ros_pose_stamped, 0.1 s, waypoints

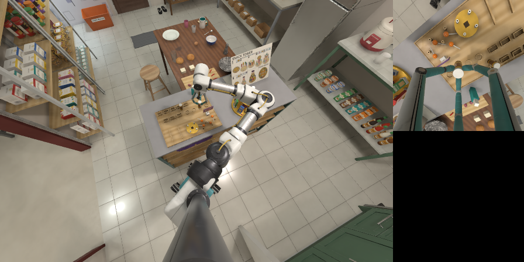R 378 -504 191, 1 0 -100, 100 1 1, 22, tips 0 -17 199, 14 8 199, -16 9 199. Base. Head -50 68. Camera 24 -55 1040, 24 -28 -93, -76 -65 0
pose: {position: {x: 0.3784, y: -0.5042, z: 0.1906}, orientation: {x: 0.703, y: 0.711, z: 0.003, w: 0.002}}
gripper: {position: 0.0220}
thumb: {thumb_x: 0.0000, thumb_y: -0.0174, thumb_z: 0.1989}
index: {index_x: 0.0144, index_y: 0.0084, index_z: 0.1990}
middle: {middle_x: -0.0155, middle_y: 0.0093, middle_z: 0.1991}
base: {forward: 0.0000, left: 0.0000, turn_left: 0.000}
head: {pan: -0.865, tilt: 1.186}

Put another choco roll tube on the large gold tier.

pose: {position: {x: 0.3424, y: -0.5585, z: 0.2047}, orientation: {x: 0.703, y: 0.711, z: -0.003, w: 0.001}}
gripper: {position: 0.0069}
thumb: {thumb_x: 0.0000, thumb_y: -0.0089, thumb_z: 0.1963}
index: {index_x: 0.0033, index_y: 0.0018, index_z: 0.1951}
middle: {middle_x: -0.0047, middle_y: 0.0032, middle_z: 0.1957}
base: {forward: 0.0000, left: -0.0004, turn_left: 0.001}
head: {pan: -0.864, tilt: 1.186}
